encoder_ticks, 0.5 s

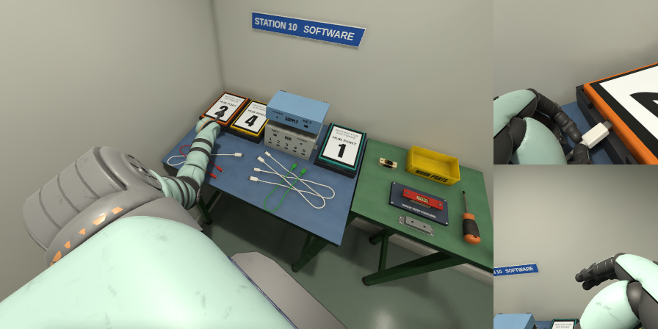R joints 64 84 -18 111 -88 68 -130, 428 -183 601, -1 84 -54, 100 5 5, 81, tips 13 -10 103, 18 89 104, 3 90 105. L joints 17 21 37 63 -11 -52 109, 445 654 20, 59 16 -79, 26 -97 0, 0, tips 15 -30 90, 16 -47 92, 6 -37 62. Torso joints 336. Base. Head 43 52. Camera 69 52 658, 42 42 -80, 68 -73 -3
2781,3002,1848,3317,1047,2825,569,81,13,-10,103,18,89,104,3,90,105,2246,2284,2473,2762,1925,1453,3293,0,15,-30,90,16,-47,92,6,-37,62,336,0,0,2048,2536,2635

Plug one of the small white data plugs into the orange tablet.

2783,3002,1848,3316,1047,2826,569,81,13,-10,103,18,89,104,3,90,105,2238,2297,2461,2781,1956,1430,3294,0,17,-44,82,19,-31,81,6,-37,56,335,0,0,2048,2535,2635
